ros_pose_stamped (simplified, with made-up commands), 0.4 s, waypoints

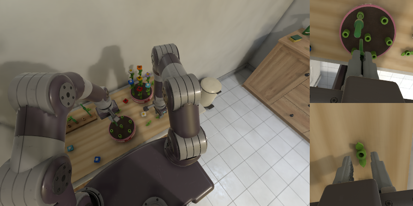R 347 -278 53, 0 0 -100, -100 -2 0, 32. L 395 -7 200, 1 1 -100, 0 -100 -1, 7. Base. Camera 1 -37 881, 45 -27 -85, -51 -86 0
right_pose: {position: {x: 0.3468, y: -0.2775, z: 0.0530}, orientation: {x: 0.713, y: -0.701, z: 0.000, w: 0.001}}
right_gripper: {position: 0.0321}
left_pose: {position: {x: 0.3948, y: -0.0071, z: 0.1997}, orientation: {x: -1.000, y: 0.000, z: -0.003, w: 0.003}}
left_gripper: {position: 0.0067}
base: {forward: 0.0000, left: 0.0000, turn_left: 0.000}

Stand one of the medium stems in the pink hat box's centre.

right_pose: {position: {x: 0.3471, y: -0.2776, z: 0.0530}, orientation: {x: 0.713, y: -0.701, z: 0.000, w: 0.002}}
left_pose: {position: {x: 0.3909, y: -0.0245, z: 0.1944}, orientation: {x: -1.000, y: 0.000, z: -0.002, w: -0.001}}
left_gripper: {position: 0.0000}
base: {forward: -0.0001, left: 0.0001, turn_left: 0.000}
